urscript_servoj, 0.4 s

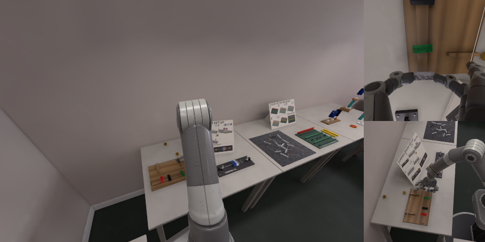R joints 13 32 -14 120 12 30 -39, 497 -192 56, 7 -1 -100, 98 -17 8, 41, tips 0 -34 158, 30 106 170, 0 30 160, -30 106 170. Torso joints 761. Camera 20 117 850, 75 -38 -55, -45 -89 0
servoj([0.2199, 0.5545, -0.2396, 2.0972, 0.2098, 0.5247, -0.6882])
rq_move(187)
set_thumb([0.000, -0.034, 0.158])
set_index([0.030, 0.106, 0.170])
set_middle([0.000, 0.030, 0.160])
set_ring([-0.030, 0.106, 0.170])
set_torso([0.761])

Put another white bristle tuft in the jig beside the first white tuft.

servoj([0.3688, 0.5079, -0.2566, 2.0446, 0.1386, 0.6455, -0.8511])
rq_move(212)
set_thumb([0.000, -0.031, 0.157])
set_middle([0.000, 0.025, 0.159])
set_ring([-0.030, 0.106, 0.171])
